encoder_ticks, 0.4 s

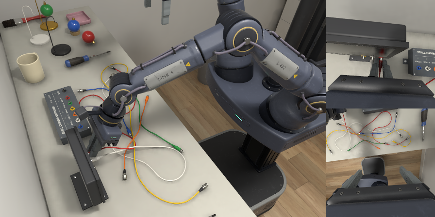R joints -10 10 14 80 -21 98 23, 405 -186 1146, 0 0 -100, 0 -100 0, 110. L joints -35 67 -33 59 -1 37 24, 707 24 874, 50 2 -87, 5 -100 0, 11. Torso joints 459. Base. Camera 747 507 1521, -34 -61 -72, -89 45 4
1930,2162,2208,2961,1811,3164,2310,110,1655,2806,1674,2717,2039,2472,2317,11,459,0,0,2048

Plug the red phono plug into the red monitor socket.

1930,2163,2208,2961,1811,3164,2310,110,1653,2802,1674,2719,2039,2477,2317,25,459,0,0,2048
